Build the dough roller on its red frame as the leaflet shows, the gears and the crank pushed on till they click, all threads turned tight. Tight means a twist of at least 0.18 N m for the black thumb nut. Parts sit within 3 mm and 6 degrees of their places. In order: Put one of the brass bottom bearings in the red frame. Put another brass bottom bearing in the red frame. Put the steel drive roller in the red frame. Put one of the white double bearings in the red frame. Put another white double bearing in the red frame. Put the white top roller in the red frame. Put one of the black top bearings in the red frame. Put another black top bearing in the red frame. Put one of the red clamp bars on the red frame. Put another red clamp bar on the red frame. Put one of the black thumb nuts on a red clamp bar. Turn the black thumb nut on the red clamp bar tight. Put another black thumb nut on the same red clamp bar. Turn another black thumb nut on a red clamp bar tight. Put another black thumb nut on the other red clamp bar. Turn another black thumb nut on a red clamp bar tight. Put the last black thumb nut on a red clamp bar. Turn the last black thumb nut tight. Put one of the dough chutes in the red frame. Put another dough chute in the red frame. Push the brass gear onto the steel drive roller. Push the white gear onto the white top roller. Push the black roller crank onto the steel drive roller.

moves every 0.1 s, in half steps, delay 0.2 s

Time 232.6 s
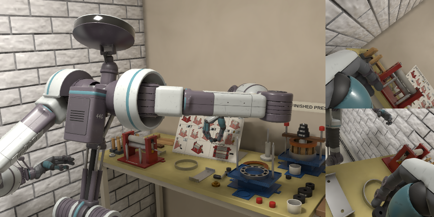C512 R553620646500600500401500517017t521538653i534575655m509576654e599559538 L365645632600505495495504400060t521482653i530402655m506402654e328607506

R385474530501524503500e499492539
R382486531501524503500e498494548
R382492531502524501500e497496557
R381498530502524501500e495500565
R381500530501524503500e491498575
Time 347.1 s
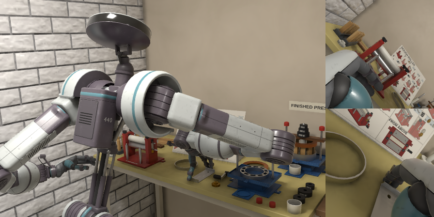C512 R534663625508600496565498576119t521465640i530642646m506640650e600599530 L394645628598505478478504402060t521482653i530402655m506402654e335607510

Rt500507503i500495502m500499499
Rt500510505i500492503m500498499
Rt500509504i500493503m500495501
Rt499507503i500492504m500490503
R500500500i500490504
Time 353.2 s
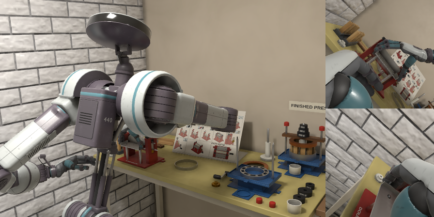C512 R442638675506599511424497565119t522471643i530640647m506639650e564589604 L394645628598505478478504402060t521482653i530402655m506402654e335607510

Rt500499499i500500499m500500499
Rt499499499i500500499m500500499
Rt499498499i500500499m500500499
Ri500501499m500501499
Rt500494497i500505496m500505496
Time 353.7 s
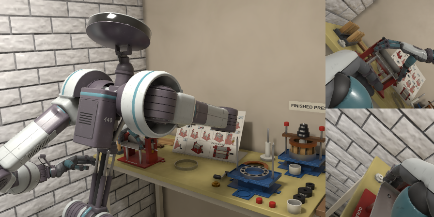C512 R442638675506599511424497565119t522470642i530642646m506641649e564589604 L394645628598505478478504402060t521482653i530402655m506402655e335607510

Rt500492494i500508494m500510491
Rt500496497i500506495
Ri500503498m500504496
hold
Rt500503502
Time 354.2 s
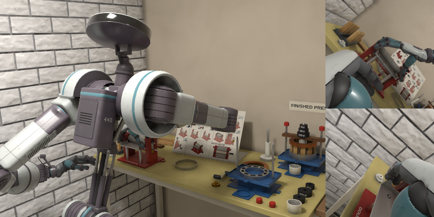C512 R442638675505599511424497565119t522463638i530650640m506651641e564589604 L394645628598505478478504402060t521482653i530402655m506402654e335607510

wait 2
R500474500
R500444500
R500420500e504448517
R500412500
R500420500
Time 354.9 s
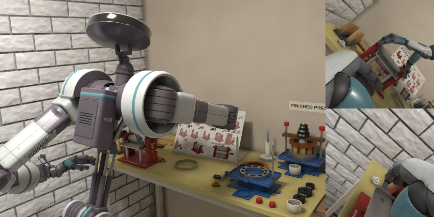C512 R442627675505599511424497565119t522465639i530650640m506650641e564583606 L394645628598505478478504402060t521482653i530402655m506402654e335607510

R498444499
R499472502
hold
hold
hold
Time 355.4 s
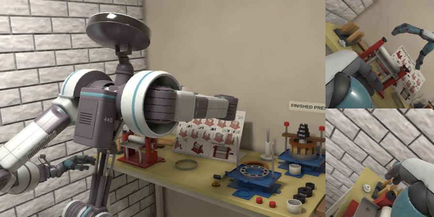C512 R442614675505599511424497565119t522465639i530650640m506650641e565575608 L394645628598505478478504402060t521482653i530402655m506402654e335607510

hold
Rt499502502i498497502m500491502
Rt500508506i495491507m499455502
Rt501514509i493485510m501420480
Rt497517509i494483510m502423458
Rt500513507m502454454
Rt501507504
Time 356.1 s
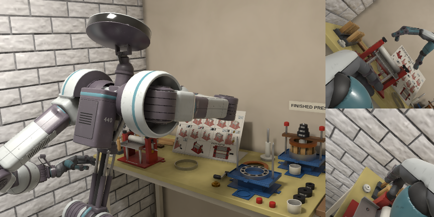C512 R442615675505599511424497565115t522476647i524639649m507584633e565575608 L394645628598505478478504402060t521482653i530402655m506402654e335607510

Rm501496489
Rm501498496
R501496498t500504502i500498501
R506482494500496500500t499507502i499495502
R517466487500488500500t499510501i499492501
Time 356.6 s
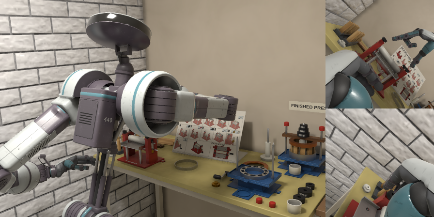C512 R442615675505599511424497565086t522486651i522629653m509554594e565575608 L394645628598505478478504402060t521482653i530402655m506402654e335607510

R545462465498476499500t500510500i500491501
R575466443497468501500t500510500i500491500
R593478430496460502500t500510500i500495499
R597490426496454502500t500510500e579498410
R597498426494448501500t500510499i500496499
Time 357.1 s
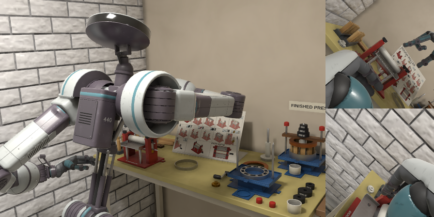C512 R454606666503599512413497548062t522501653i521614656m509554593e579571596 L394645628598505478478504402060t521482653i530402655m506402654e335607510

R596500428496444500500t500510493i500493499
R596504428494442499500t502511486i500491496
R596502428493438500500t502510483i501490490
R597500426493436500500i502491486
R596500428494434499500t501506493i503491485e524502454
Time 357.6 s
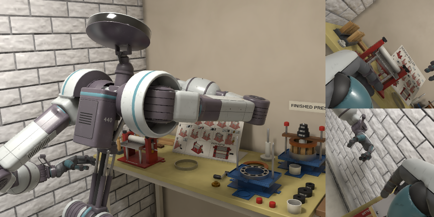C512 R480606646497599511400497500039t523519643i522603652m509554593e594575574 L394645628598505478478504402060t521482653i530402655m506402655e335607510

R596502428493432496500t500507497i502491490e519494462
R595502430493432496500t500507499i501491496e516494467
R594504429493430496500t500503501i500499500e513492471
R596508428493430496500t501503498i501496498m500500498e515484472
R595510430494430494500t500494500i500498500m499500500e524442468
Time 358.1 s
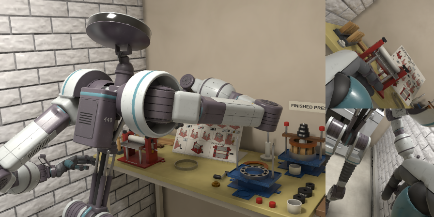C512 R505606627492600505419497442021t524530634i525587635m509554593e600575561 L394645628598505478478504402060t521482653i530402655m506402654e335607510

R594516429495432492500t500497500i501496500e529400464
R593520430495434492500t499501501m500500501e525382459
R591530429494434494500t500505500i500498500e519388458
R586544433496436495500t500505500e513396461
R581560437497440493500t501508497i501491497m500500498e506406468
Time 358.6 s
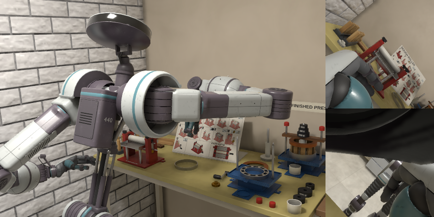C512 R531611607494600499469497405020t524529634i526584635m508554593e606552548 L394645628598505478478504402060t521482653i530402655m506402654e335607510

R568576448497444493500t500500499i500499500m500501500e497418489
R552594462499446494500t500500499i500499500e495464504
R530608478499450494500t499498501i499505501m500500501e497518524
R514614490499456494500t500500501e496548537
R505612496500462496500e491558541
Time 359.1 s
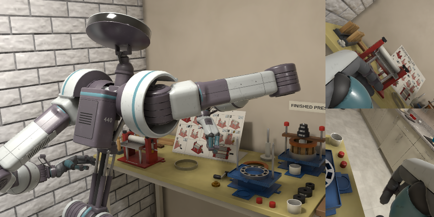C512 R549631593499600496522496403014t524533632i526581635m509555593e607540546 L394645628598505478478504402060t521482653i530402655m506402654e335607510

R502598501502470497500e490550536
R500574500501482498500
R498546499501492498500
R498520499
hold
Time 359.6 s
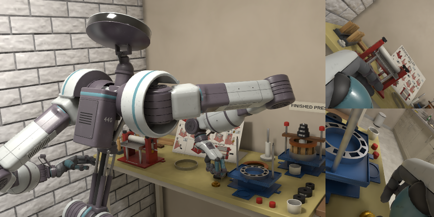C512 R550656593501600495547495412015t524533633i526584635m509554593e605552553 L394645628598505478478504402060t521482653i530402655m506402654e335607510

hold
R501508503
R500516504
R500522504
R501524503501500498500
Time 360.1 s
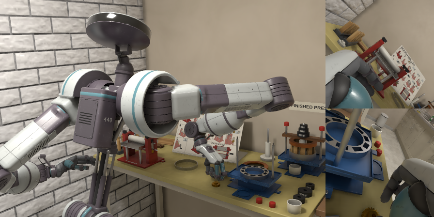C512 R549659593502600496547496412015t524533633i526584635m509554593e605554554 L394645628598505478478504402060t521482653i530402655m506402654e335607510

R500520500
R500512500
hold
R500502500
hold
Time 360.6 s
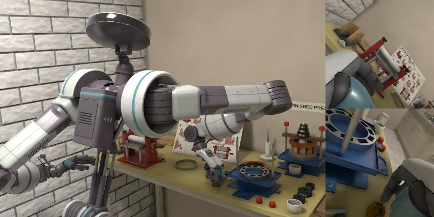C512 R549663594503600496547496412015t524533633i526584635m509554593e604556555 L394645628598505478478504402060t521482653i530402655m506402655e335607510

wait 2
R500502500
R500504500
R500506500
R500508500499500502500
R500500500500500500500
R501498498500500500500
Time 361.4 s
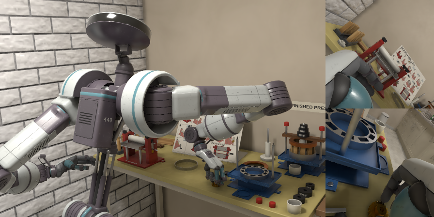C512 R549664594502600496548496412015t524534633i526584635m509554593e604557555 L394645628598505478478504402060t521482653i530402655m506402654e335607510

hold
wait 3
Rt500502500i500498500
Rt500505500i501495500
hold
Ri501495500
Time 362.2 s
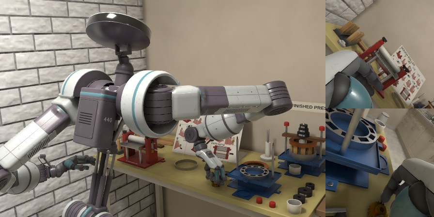C512 R550664593502600496548496412014t524534633i526583635m509554593e604557555 L394645628598505478478504402060t521482653i530402655m506402655e335607510

Ri500496500
Rt500501500i500496500
Rt499502500i500496500
Rt500503500i500501500
Rt500499500i500499500
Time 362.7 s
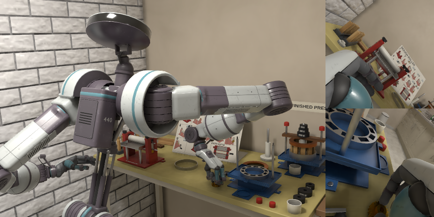C512 R550664593502600496548496412006t524539633i526576635m509554593e604557555 L394645628598505478478504402060t521482653i530402655m506402654e335607510

R500502500t501501499i501497499m500500499
Rt501504498i501494498m500499496
Rt501506497i501493497
R500502500m500500496
Rt501507498i501494498m500500496
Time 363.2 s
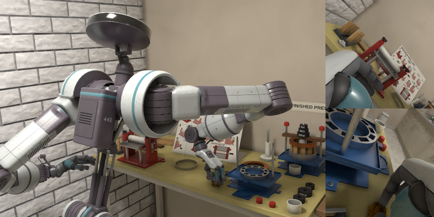C512 R550664593502600496548496412004t524540633i527574635m509554590e604557555 L394645628598505478478504402060t521482653i530402655m506402655e335607510

Rm500500496
Rm500500496
Rm500500496
hold
Rm500500496
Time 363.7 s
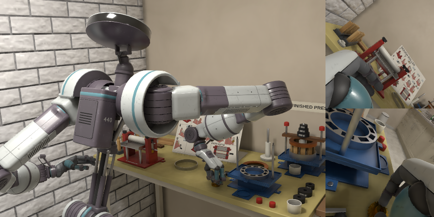C512 R549664593502600496548496412003t524540633i527574635m509554584e604557555 L394645628598505478478504402060t521482653i530402655m506402654e335607510

hold
hold
R495484504m500502499
R484468514503498499500
R460464539518488497500
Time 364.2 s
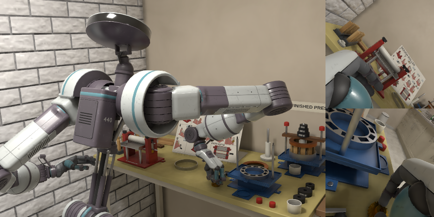C512 R549664593502600496547496412003t524540633i527574635m509554580e604557555 L394645628598505478478504402060t521482653i530402655m506402655e335607510

R433470562534476495500
R421476571545468495500
R422482572553464498500e482494545
R428486566557462503500
R434488560559462508500
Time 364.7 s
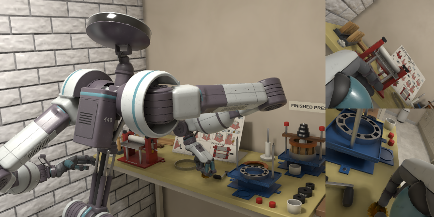C512 R535656608503597524563516424004t524540633i527574635m509556579e600554567 L394645628598505478478504402060t521482653i530402655m506402654e335607510

R439488556558462512500
R443488559557462514500
R444490560557460519500
R444492560556460523500
R444492564553460528500
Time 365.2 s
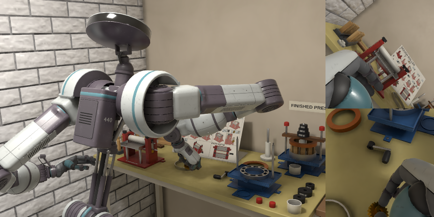C512 R516652628479571567579552469004t524540633i527574635m509556579e601559564 L394645628598505478478504402060t521482653i530402655m506402654e335607510

R442492567551460532500
R437492571548462532500
R434492577544464535500
R434492579537468532500
R440494571526474526500
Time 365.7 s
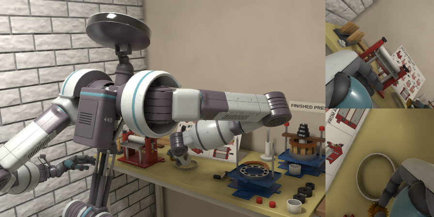C512 R497647647440526576563574525004t524540633i527574635m509556579e603574553 L394645628598505478478504402060t521482653i530402655m506402654e335607510

R455496550515486514500
R470498529506496506500
R487500513
hold
hold
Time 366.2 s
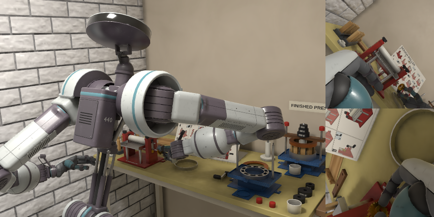C512 R484645661426503568545577546004t524540633i527574635m509556579e599583557 L394645628598505478478504402060t521482653i530402655m506402654e335607510

R500500500
R499500502
R497502505502502501500
R496502507504504505500
R496502507504504505500
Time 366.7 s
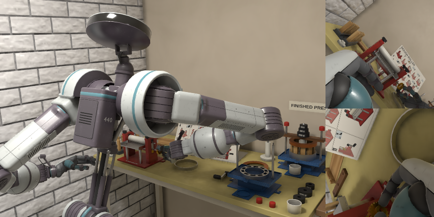C512 R484645661427503568545577546004t524540633i527574635m509556579e598584557 L394645628598505478478504402060t521482653i530402655m506402655e335607510

R496502507503504502500
R493502507
R490500508
R491498506
R494500506
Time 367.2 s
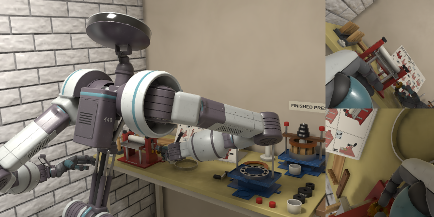C512 R482645663429499570545576547004t524540633i527574635m509556579e597589558 L394645628598505478478504402060t521482653i530402655m506402654e335607510

R495500504
hold
hold
hold
R499500502
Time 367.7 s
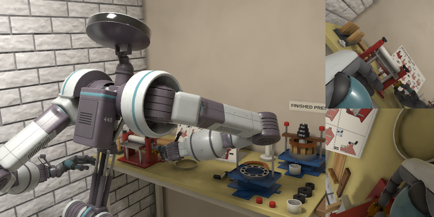C512 R481645664429499570545576546004t524540633i527574635m509556579e596589559 L394645628598505478478504402060t521482653i530402655m506402654e335607510

R495500504
R491498506
R491500506
R493500507
R493500507
R493500507
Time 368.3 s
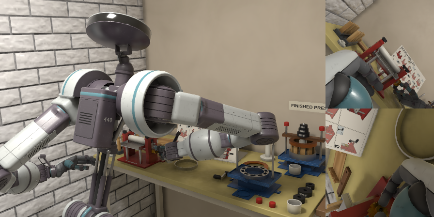C512 R479645666429499570545576547004t524540633i527574635m509556579e595589562 L394645628598505478478504402060t521482653i530402655m506402654e335607510

R491500506
R491500506
R491500506
R491500506
R491498506
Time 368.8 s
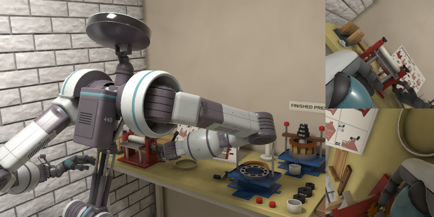C512 R477645668429499570545576546004t524540633i527574635m509556579e593590565 L394645628598505478478504402060t521482653i530402655m506402655e335607510

R491498506
R491500506
R489500510
R486500510
R484500514
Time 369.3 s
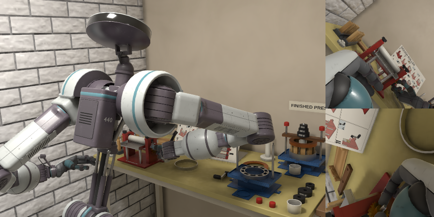C512 R475645669429499570545576546004t524540632i527574635m509556579e592590567 L394645628597505478478504403060t521482653i530402655m506402654e335607510

R482500514
R480498518
R477498519
R498500503
hold
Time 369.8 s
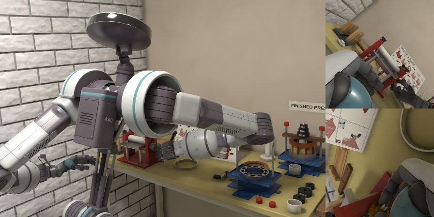C512 R475645669429499570545577546004t524540631i527574634m509556579e592591567 L395645628597505478478504403060t521482653i530402655m506402655e335607510

hold
hold
R492500505
hold
hold
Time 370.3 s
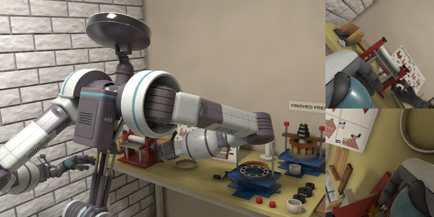C512 R475645669429499570545576547004t524540632i527574635m509556579e592590567 L394645628598505478478504402060t521482653i530402655m506402654e335607510

R496498502
R498498499
R502500497
R506500494
R507500493
R506500494t501507497i502492496m500500499
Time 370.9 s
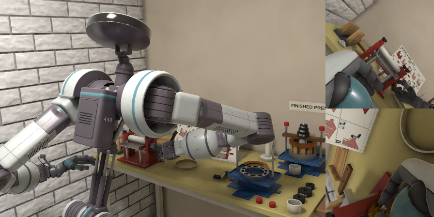C512 R476645669429499570545576547004t524541633i527574636m509556579e593590566 L394645628598505478478504402060t521482653i530402655m506402654e335607510

hold
hold
Rt500505498i500494498
Rt500502499i500498499
Rt500499500i500501500
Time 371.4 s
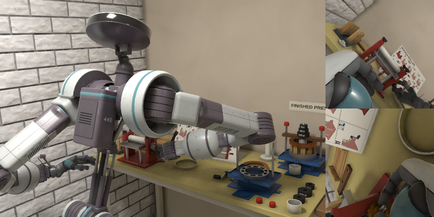C512 R476645668429499570545576546004t524541633i527574636m509556578e593590565 L394645628598505478478504402060t521482653i530402655m506402654e335607510

hold
Rt500499500i500502500
Rt500498500
R500500500t500496500i499504500
Rt500493500i499507500m500499505
Rt500495500m500499507
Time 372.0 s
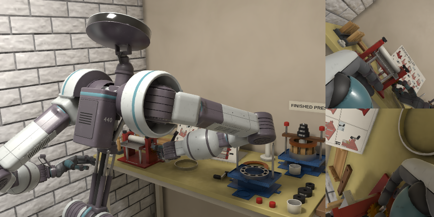C512 R476645668429499570545576546008t524538633i527576636m509556578e593590565 L394645628598505478478504402060t521482653i530402655m506402654e335607510

Rt500498500m500500507
Ri499501499m500500508
Rm500500507
R504500498m500500505
R518500486m500500503
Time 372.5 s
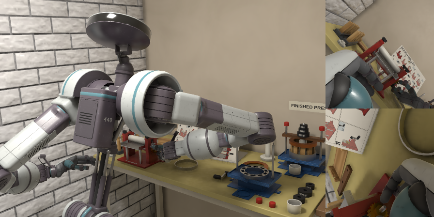C512 R476645668429499570545576546014t524534633i526582635m509555590e593590565 L394645628598505478478504402060t521482653i530402655m506402655e335607510

R531492472
R536458468
R530422474
R517396487
R505388496498502499500
